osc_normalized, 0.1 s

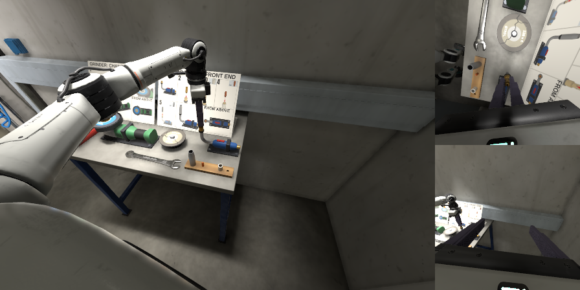R 405 -245 468, 88 37 -29, 37 -93 -9, 128. L 599 323 142, 0 0 -100, 84 55 0, 12. Base. Head 25 43. Camera 145 35 514, 66 31 -69, 42 -91 0

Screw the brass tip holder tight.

[0.000, 0.000, 0.000, 0.000, 0.000, 0.000, -1.00, 0.000, 0.000, 0.000, 0.000, -0.001, -0.345, 0.99, 0.000, 0.000, 0.000, 0.000, 0.000]
